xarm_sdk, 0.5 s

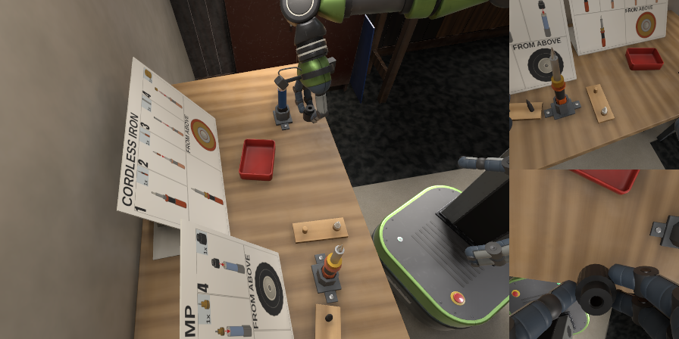R 445 -427 161, 0 0 -100, -17 -98 0, 22, tips 0 -20 145, 12 20 146, -12 18 146. L 458 -58 289, 55 -61 -57, -75 -66 0, 126, tips 0 75 145, 12 -74 147, -12 -74 147. Camera 786 -54 682, -23 -50 -84, -84 53 -9
right.set_servo_cartesian([444.5, -426.9, 161.4, -179.8, 0.2, -9.9])
right.set_gripper_position(150)
right.move_thumb(0.0, -20.2, 145.1)
right.move_index(11.5, 19.8, 146.0)
right.move_middle(-11.5, 18.4, 146.5)
left.set_servo_cartesian([458.5, -57.8, 289.2, -179.9, -55.1, -48.4])
left.set_gripper_position(850)
left.move_thumb(0.0, 75.2, 145.4)
left.move_index(11.5, -74.1, 146.5)
left.move_middle(-11.5, -74.1, 146.5)

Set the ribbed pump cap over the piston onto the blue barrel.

right.set_servo_cartesian([409.5, -533.9, 175.3, -180.1, 0.4, -9.9])
right.set_gripper_position(49)
right.move_thumb(0.0, -9.1, 141.7)
right.move_index(11.5, 11.0, 143.1)
right.move_middle(-11.5, 7.8, 142.7)
left.set_servo_cartesian([458.4, -58.2, 289.4, -180.0, -55.1, -48.4])
